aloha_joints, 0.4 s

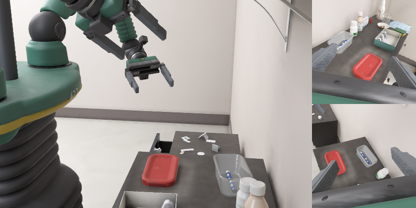R joints 115 41 128 144 3 19 103, 399 -65 424, 52 60 -60, 85 -30 43, 110. L joints 70 47 11 117 50 73 13, 370 306 232, 46 -82 -35, -88 -46 -9, 110. Torso joints 742. Camera 572 -920 551, -15 94 -30, 99 16 0
[1.217, 0.822, 0.200, 2.044, 0.878, 1.267, 0.235, 1.00, 2.012, 0.710, 2.237, 2.513, 0.050, 0.339, 1.806, 1.00, 0.742]

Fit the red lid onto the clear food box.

[0.978, 0.813, 0.232, 2.065, 0.854, 0.992, 0.278, 1.00, 2.011, 0.711, 2.236, 2.512, 0.050, 0.339, 1.805, 1.00, 0.742]
